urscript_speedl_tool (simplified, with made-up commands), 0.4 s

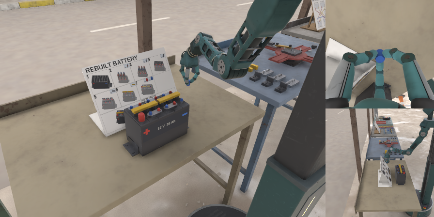R 138 569 1071, 0 100 1, 68 1 -73, 15, tips 0 -15 151, 13 8 152, -15 9 151. Base. Camera 664, 0 57 82, 100 -1 0

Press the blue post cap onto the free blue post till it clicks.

speedl(in_tool([-0.159, 0.123, -0.117, 0.01, 0.00, -0.59]), a=5)
rq_move(200)
set_thumb([0.000, 0.000, 0.000])
set_index([0.000, 0.000, 0.000])
set_middle([0.000, 0.000, 0.000])
set_base([0.000, 0.000, 0.000])
